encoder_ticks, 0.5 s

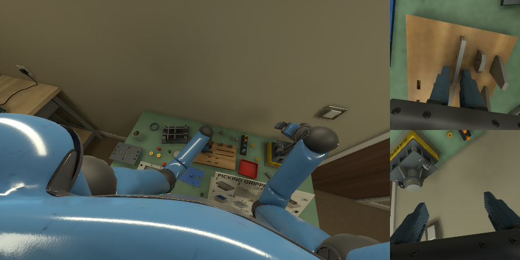R joints 10 10 140 0 -112 16, 500 -290 384, 61 -10 -79, 38 91 18, 94. L joints -21 11 79 0 -91 -65, 477 61 50, 0 0 -100, 100 6 0, 21. Torso joints 841. Base. Camera 97 18 902, 51 14 -85, 27 -96 0
2163,2161,3643,2051,772,2235,94,1807,2177,2952,2051,1015,1306,21,841,0,0,2048

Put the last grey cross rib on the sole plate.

2163,2161,3643,2051,773,2235,94,1807,2178,2945,2051,1022,1306,0,841,0,0,2048
